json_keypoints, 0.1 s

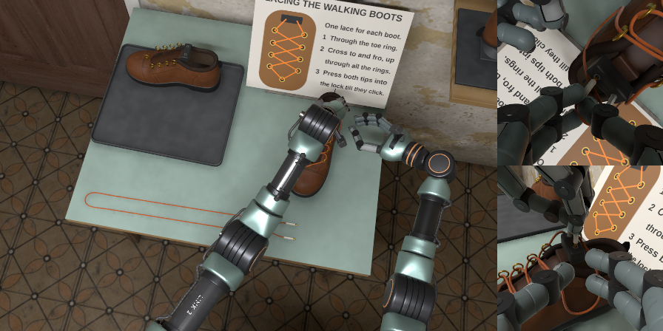R 790 -39 937, 36 88 -32, 93 -35 8, 9, tips 0 -13 145, 12 13 147, -12 12 146. L 807 35 953, 62 -10 -78, -51 71 -49, 0, tips 0 6 145, 12 -4 147, -12 -4 147. Base. Camera 147 57 2144, 35 11 -93, 31 -95 1
{"right": {"points": [746.8, -143.9, 975.4, 776.3, -33.5, 936.1, 803.0, -43.5, 938.5], "thumb": [0.0, -13.4, 145.3], "index": [11.5, 12.6, 147.1], "middle": [-11.5, 12.0, 146.2]}, "left": {"points": [732.7, 46.0, 1045.8, 802.2, 41.6, 947.6, 812.4, 27.4, 957.5], "thumb": [0.0, 6.4, 145.5], "index": [11.5, -4.3, 147.0], "middle": [-11.5, -4.2, 146.7]}, "base": [0.0, 0.0, 0.000]}

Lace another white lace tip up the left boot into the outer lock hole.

{"right": {"points": [747.1, -144.0, 975.3, 776.7, -33.7, 936.0, 803.1, -43.5, 938.4], "thumb": [0.0, -13.3, 145.3], "index": [11.5, 12.7, 147.0], "middle": [-11.5, 12.1, 146.2]}, "left": {"points": [733.3, 46.0, 1044.5, 802.7, 41.6, 946.2, 812.9, 27.4, 956.1], "thumb": [0.0, 1.7, 143.6], "index": [11.5, 1.1, 145.0], "middle": [-11.5, -0.2, 145.1]}, "base": [0.0, 0.2, 0.000]}
